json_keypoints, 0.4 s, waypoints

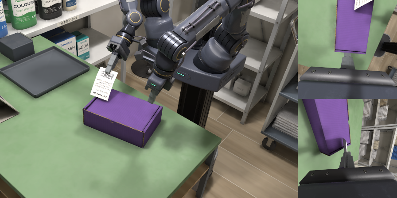R 514 -62 167, 78 17 -60, 59 13 80, 0. L 549 171 182, 5 -20 -98, -97 -24 0, 0. Base. Camera 1268 660 881, -64 -44 -63, -62 78 8
{"right": {"points": [420.6, -82.9, 239.5, 508.3, -63.5, 159.3, 520.1, -60.8, 175.4]}, "left": {"points": [543.2, 194.8, 299.0, 539.5, 168.6, 181.6, 558.9, 173.4, 181.6]}, "base": [0.0, 0.0, 0.000]}

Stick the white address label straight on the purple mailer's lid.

{"right": {"points": [419.1, 9.7, 216.1, 522.6, 33.8, 159.5, 530.3, 35.5, 177.9]}, "left": {"points": [543.3, 194.8, 299.2, 539.3, 168.5, 181.7, 559.1, 173.4, 181.7]}, "base": [0.1, 0.0, 0.000]}
